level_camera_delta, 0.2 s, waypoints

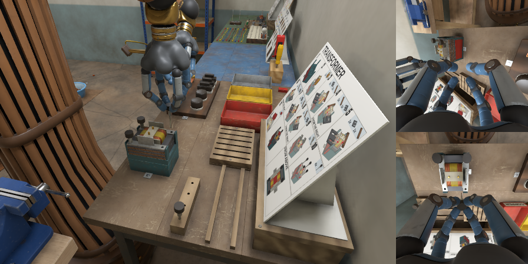R -82 322 598, 0 100 -1, 86 0 51, 19, tips 0 -20 178, 19 0 178, 0 18 178, -19 0 178. L -86 337 818, -17 71 -68, -56 50 66, 35, tips 0 28 179, 27 0 179, 0 -28 179, -28 0 178. Base. Camera 542, 0 58 82, 100 0 0

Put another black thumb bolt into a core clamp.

R497512514500500500486t500506497i489500494m500489495r511500494 L500500500499500500501t500500500i501500500m500500500r500500500 B500500500
